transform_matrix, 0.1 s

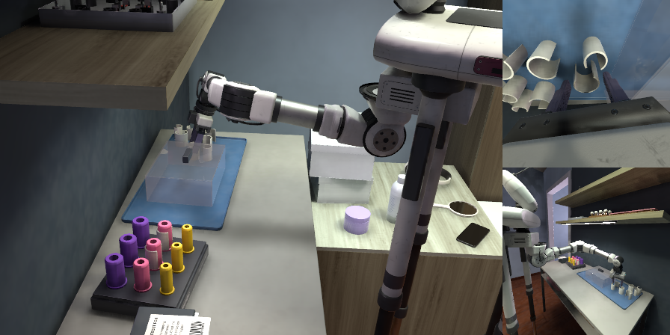R 858 -77 830, 23 19 -96, -65 76 0, 60. Base. Camera -20 1201 1555, 41 -79 -46, -88 -47 3
matrix: -0.730 -0.646 0.225 0.858 -0.618 0.764 0.188 -0.077 -0.294 -0.002 -0.956 0.830; gripper: 0.060
base: 0.000 0.000 0.000

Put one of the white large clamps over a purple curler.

matrix: -0.729 -0.646 0.227 0.858 -0.618 0.763 0.188 -0.077 -0.295 -0.004 -0.956 0.825; gripper: 0.035
